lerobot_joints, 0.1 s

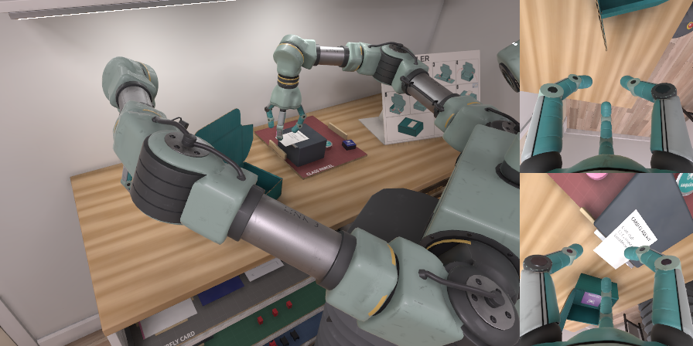R joints 100 39 -93 82 -122 114 14, 574 -252 119, 3 0 -100, -99 14 -3, 65, tips 0 -47 147, 33 19 145, -32 19 145. L joints 111 21 -111 57 -102 111 -164, 620 197 169, -3 0 -100, -94 -35 3, 48, tips 0 32 146, 28 -16 147, -27 -16 147. Torso joints 259. Base. Camera 117 521 650, 45 -65 -62, -81 -59 3
{"right_j1.pos": 99.6, "right_j2.pos": 38.5, "right_j3.pos": -92.5, "right_j4.pos": 81.8, "right_j5.pos": -121.7, "right_j6.pos": 113.8, "right_j7.pos": 13.9, "right_grip.pos": 46, "right_thumb_x.pos": 0.0, "right_thumb_y.pos": -46.6, "right_thumb_z.pos": 146.6, "right_index_x.pos": 32.9, "right_index_y.pos": 18.8, "right_index_z.pos": 145.4, "right_middle_x.pos": -32.4, "right_middle_y.pos": 18.6, "right_middle_z.pos": 145.5, "left_j1.pos": 110.7, "left_j2.pos": 21.0, "left_j3.pos": -111.3, "left_j4.pos": 56.9, "left_j5.pos": -101.8, "left_j6.pos": 111.1, "left_j7.pos": -163.7, "left_grip.pos": 34, "left_thumb_x.pos": 0.0, "left_thumb_y.pos": 31.9, "left_thumb_z.pos": 146.4, "left_index_x.pos": 27.8, "left_index_y.pos": -16.1, "left_index_z.pos": 146.5, "left_middle_x.pos": -27.3, "left_middle_y.pos": -16.2, "left_middle_z.pos": 146.7, "t1.pos": 258.9, "forward.pos": 0.0, "left.pos": 0.0, "turn_left.pos": 0.0}

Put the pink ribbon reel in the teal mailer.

{"right_j1.pos": 101.3, "right_j2.pos": 37.2, "right_j3.pos": -97.0, "right_j4.pos": 61.4, "right_j5.pos": -120.5, "right_j6.pos": 113.9, "right_j7.pos": -3.0, "right_grip.pos": 53, "right_thumb_x.pos": 0.0, "right_thumb_y.pos": -46.3, "right_thumb_z.pos": 146.8, "right_index_x.pos": 39.9, "right_index_y.pos": 23.4, "right_index_z.pos": 146.3, "right_middle_x.pos": -39.6, "right_middle_y.pos": 23.2, "right_middle_z.pos": 146.4, "left_j1.pos": 110.7, "left_j2.pos": 21.0, "left_j3.pos": -111.3, "left_j4.pos": 56.9, "left_j5.pos": -101.8, "left_j6.pos": 111.1, "left_j7.pos": -163.7, "left_grip.pos": 34, "left_thumb_x.pos": 0.0, "left_thumb_y.pos": 31.9, "left_thumb_z.pos": 146.4, "left_index_x.pos": 27.8, "left_index_y.pos": -16.1, "left_index_z.pos": 147.2, "left_middle_x.pos": -27.4, "left_middle_y.pos": -16.3, "left_middle_z.pos": 146.6, "t1.pos": 258.9, "forward.pos": 0.1, "left.pos": -0.3, "turn_left.pos": 0.0}
